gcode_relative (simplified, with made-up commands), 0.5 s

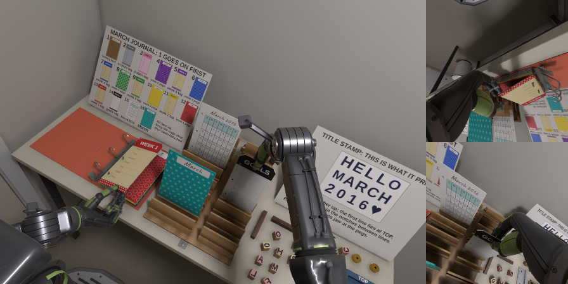R 544 -329 235, -11 10 -99, 99 -1 -11, 2, tips 15 37 124, 24 53 126, 6 55 125, -10 40 66, -22 39 60. L 349 -9 64, 100 -8 -2, 5 38 92, 18, tips 15 -30 124, 24 -63 125, 6 -63 125, -10 -42 58, -22 -41 52. Base. Camera 62 -296 824, 62 13 -77, 42 -89 19

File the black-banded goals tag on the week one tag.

T1 G91 G1 X3.7 Y-0.8 Z19.4 A0.0 B0.0 C0.0 S0.0
T1 M100 (thumb) 5.1 34.6 -18.5
T1 M100 (index) -4.5 -16.6 -8.8
T1 M100 (middle) -0.9 -16.2 -9.7
T1 M100 (ring) 0.0 0.1 -3.0
T1 M100 (little) 0.7 0.0 -3.1
T2 G91 G1 X0.0 Y-3.0 Z55.7 A4.8 B-11.4 C1.3 S31.7
T2 M100 (thumb) -0.6 -3.0 1.0
T2 M100 (middle) 0.1 1.3 0.0
T2 M100 (ring) 0.1 0.8 3.5
T2 M100 (little) 0.0 1.1 2.5
